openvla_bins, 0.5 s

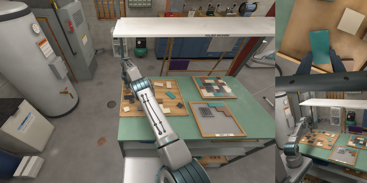R -83 -56 1010, 0 69 72, 55 60 -58, 38. Base. Camera 717, 0 -69 -72

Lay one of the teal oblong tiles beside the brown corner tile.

132 120 117 128 126 126 65 128 128 128
